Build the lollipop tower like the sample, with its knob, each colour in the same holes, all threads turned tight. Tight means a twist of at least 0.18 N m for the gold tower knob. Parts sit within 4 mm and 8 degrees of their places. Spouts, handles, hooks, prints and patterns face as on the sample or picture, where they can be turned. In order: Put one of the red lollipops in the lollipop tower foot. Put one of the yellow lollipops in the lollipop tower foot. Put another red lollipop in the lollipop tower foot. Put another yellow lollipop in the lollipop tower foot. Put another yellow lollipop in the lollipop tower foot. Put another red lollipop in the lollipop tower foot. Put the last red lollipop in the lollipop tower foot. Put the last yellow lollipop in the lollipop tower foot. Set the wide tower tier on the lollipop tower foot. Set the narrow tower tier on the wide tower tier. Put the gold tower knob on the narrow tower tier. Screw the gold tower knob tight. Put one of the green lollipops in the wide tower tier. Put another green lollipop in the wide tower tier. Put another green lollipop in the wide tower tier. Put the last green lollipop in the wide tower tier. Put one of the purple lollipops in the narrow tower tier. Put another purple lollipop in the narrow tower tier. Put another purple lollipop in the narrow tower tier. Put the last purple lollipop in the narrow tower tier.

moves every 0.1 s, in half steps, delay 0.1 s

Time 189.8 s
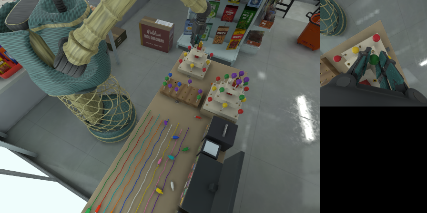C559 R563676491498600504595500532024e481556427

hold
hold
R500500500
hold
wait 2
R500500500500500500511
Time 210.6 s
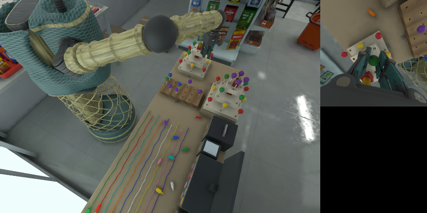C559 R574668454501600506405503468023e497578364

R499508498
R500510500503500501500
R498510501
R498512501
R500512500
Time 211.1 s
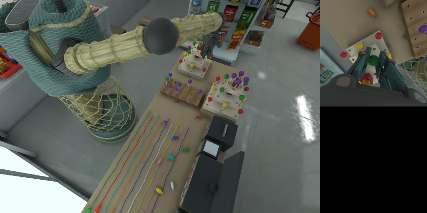C559 R574670454500600508405503468023e498579363

R500512500
R500510500
R500510500
R500510500
R500508500
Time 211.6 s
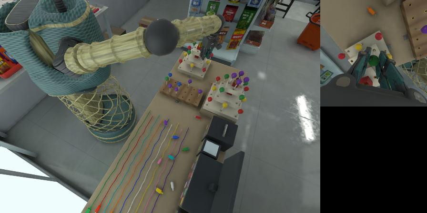C559 R574673454500600508405503468023e498580363

R499508498
R499508498
R499510498
R500510500e504508500
R498508501e504508500
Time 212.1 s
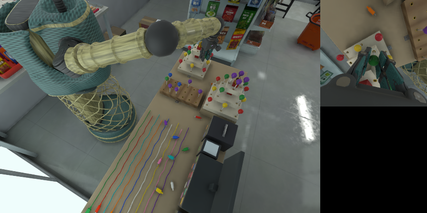C559 R574676453501600508405503468023e499581363

Re502504499
hold
hold
hold
R500502500498500501511
hold
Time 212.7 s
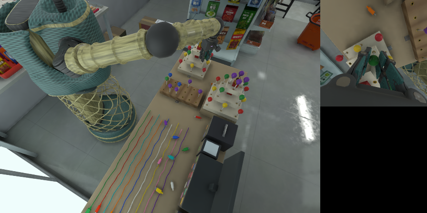C559 R574677453501600508405503468023e499582363

hold
hold
R498496501
R498484501
R498472501
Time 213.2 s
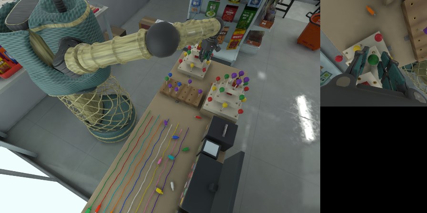C559 R574677453500600507405503468035e499582363

R496462498500502500500
R490458495500504500500
R475462487500508500500
R461470480498514501500e476472470
R455478477498516501500
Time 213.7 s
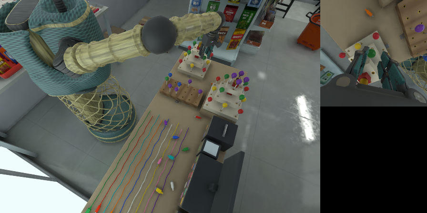C559 R572668452501600507404503471035e495576361

R452488476498518501500
R448498474499518503500
R441504471499520503500
R430516464497524502500e467474462
R421524457497528502500e464476459
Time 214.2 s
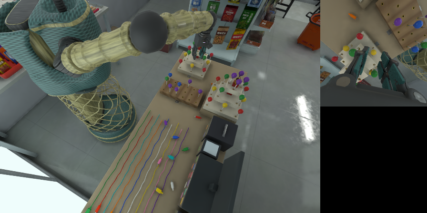C559 R558666445501600506401501488035e488568352

R416530456497532502500e462474458
R412532454497532502500
R409534453497532502500
R409532453497532502500e459474469
R410532455497532502500e460476471
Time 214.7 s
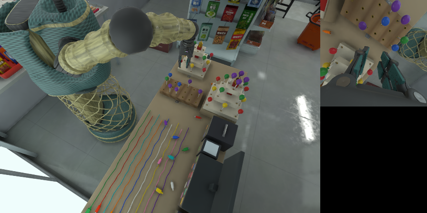C559 R534674433501600503401501517035e476560342

R415532454497530502500e463476476
R426528461497526502500
R441524471497520502500
R466522484498512501500
R487520494
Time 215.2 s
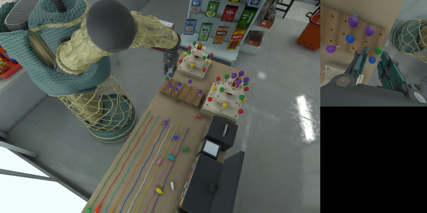C559 R513682422501600501409500542035e467554336

R497514499
R500508500
hold
hold
hold
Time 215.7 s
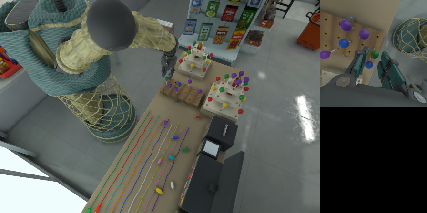C559 R511686421500600500410500544035e468554337

R498510501501502502500
R497522502
R498532504e519514507
R499534503e520516509
R500528500e515512509
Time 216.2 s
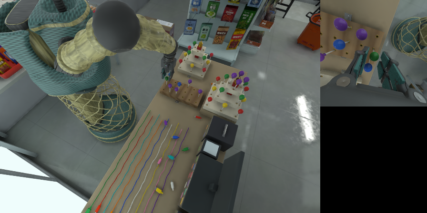C559 R511691421500600501410499544035e470556338

R500518500e510506508
R498512501e508504505
hold
R500502500
hold
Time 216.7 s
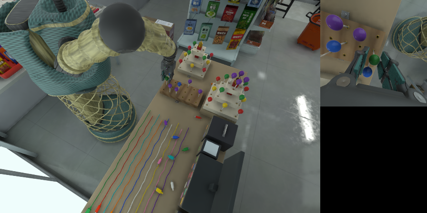C559 R511695421500600501410499544035e473558339

R500500500500500500486
hold
hold
hold
R498492501
R498478501500500500496
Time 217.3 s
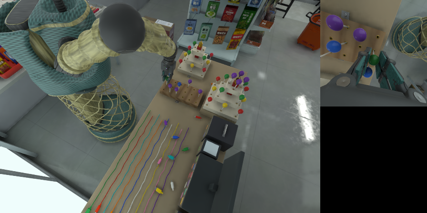C559 R511695421500600501410499544024e473558339

R498460501
R501440502e468482480
R508424505500502500500e465482477
R519416507498504501500e468480482
R526420507498506501500e474482493
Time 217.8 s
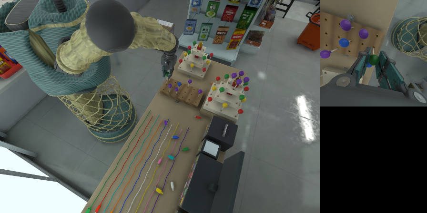C559 R512682421500600501411499545023e466554335

R529432508500506500500e481484496
R529446508500506500500e489488502
R530458510500508500500e497492507
R539468513500510500500
R550472516500512500500
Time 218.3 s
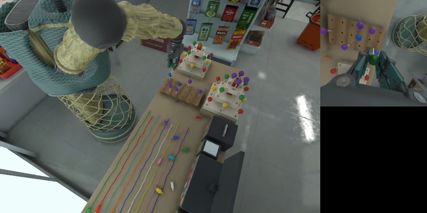C559 R519665423500600501414499550023e462550335

R564472523500514500500
R581470532500518500500e530502545
R592468537500522500500e537506552
R592468541501524497500e537504559
R589468548501524497500e537502566
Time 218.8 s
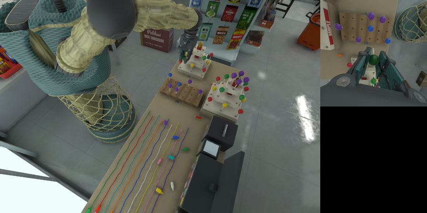C559 R538657430499600501422498563023e469550345

R586466554501524497500e537504571
R579468559501524497500e536506572
R569472558502522499500
R561476556502520499500
R554484556501518497500
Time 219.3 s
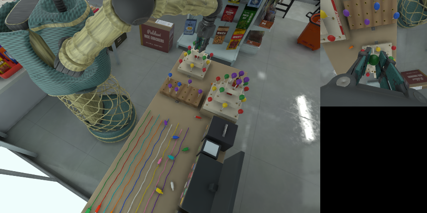C559 R561648444499600502438498579023e479552364

R552492564501518497500
R557498575500522500500
R556502578500522500500e536534584
R549506573501520497500
R537508559501516497500
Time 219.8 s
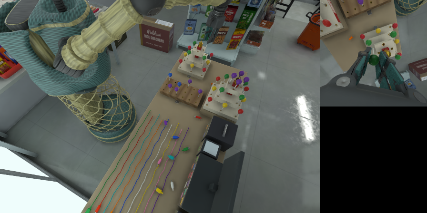C559 R577646462499600502454498589023e488558386

R527510547502512499500
R520520535502508499500
R516528525502506499500
R512542523500506500500
R512558523500506500500
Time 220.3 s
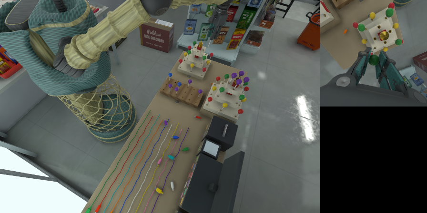C559 R584650475500600503464497593023e493565399

R510564520499506498500e520534516
R509556514e515528509
R503542505502502499500
R499528503
R498518501
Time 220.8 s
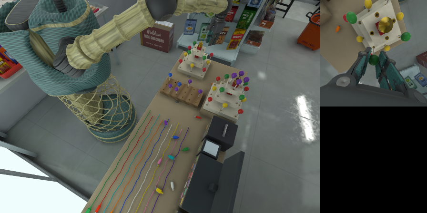C559 R587665479500600503468497595023e498573404

R500512500
hold
hold
hold
hold
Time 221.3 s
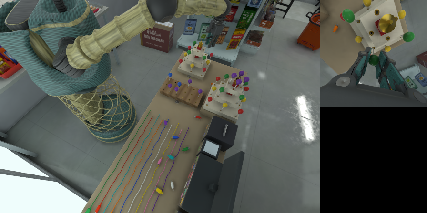C559 R587668479501600503468497595023e499574404

R500500500
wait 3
R498500501
R498504501
R497508499501498497500
R497510499
R498510501502500499500
R498510501
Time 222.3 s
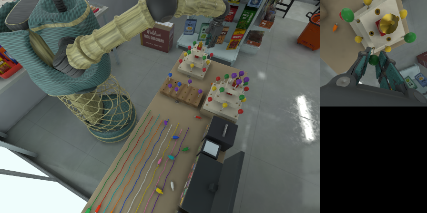C559 R586670479502600504467497595023e499574404

R500512500
R500510500
R500510500
R501510502
R501510502
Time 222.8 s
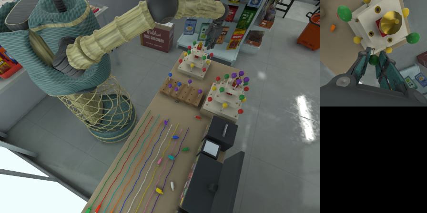C559 R586673479502600504468497595023e499575403

R501508502
R500508500
R500508500
R500510500
R501510502
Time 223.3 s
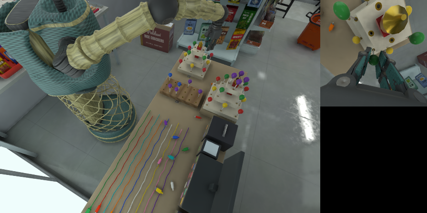C559 R587675479502600504468497595023e500576404

R500510500
hold
hold
R500500500
hold
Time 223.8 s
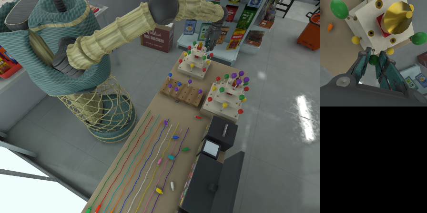C559 R587677479502600504468496595023e500577404

hold
hold
R500500500500500500511
hold
hold
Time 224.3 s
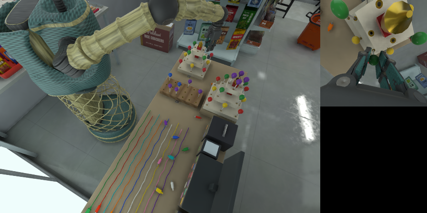C559 R587677479502600504468497595030e500577404

hold
R498494501
R498484501
R499472498
R500462493
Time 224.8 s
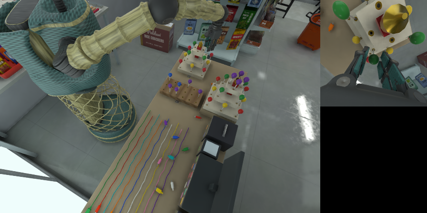C559 R587675479502600504468497595034e500576404

R504458481
R507464462
R507474448
R506484442e495488458
R501490438498500501500e496490453
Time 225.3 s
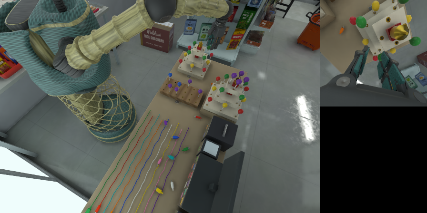C559 R588666470502600504468496595034e497571399

R496498434e492488450
R490498431e489482448
R479500433498500501500e483478447
R471498438e479474447
R462500439e475472445
